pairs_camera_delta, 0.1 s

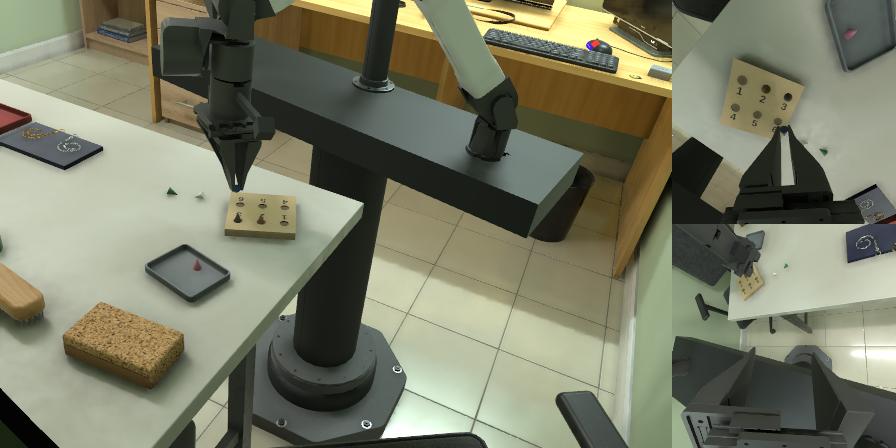R -186 -355 1064, 3 100 -5, -82 5 57, 75. L -144 -60 872, -16 83 53, -85 16 -50, 11. Camera 508, 11 -82 -56

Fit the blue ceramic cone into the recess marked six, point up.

R: position x=+0 y=+0 z=+0 | L: position x=+14 y=+6 z=+16 rotation rx=+0.9 ry=+1.1 rz=-1.2 grip=-2
